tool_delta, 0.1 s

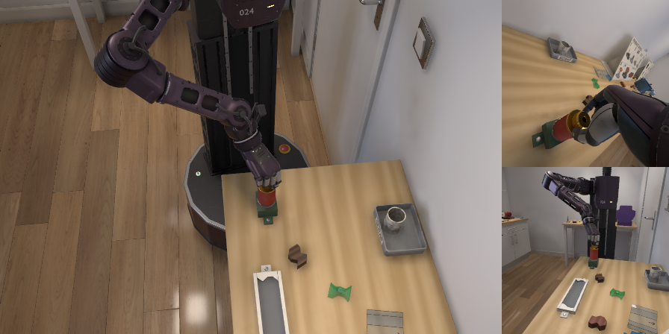R 26 1024 691, -1 100 1, 69 1 -72, 17, tips 13 19 104, 12 60 105, 6 36 61, -9 33 54, -18 33 48. Base. Camera 1146, -1 81 58, 100 1 0

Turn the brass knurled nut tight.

R499501500499501458498t499503500i500502500m500500501r500500502l500501502 B500500500
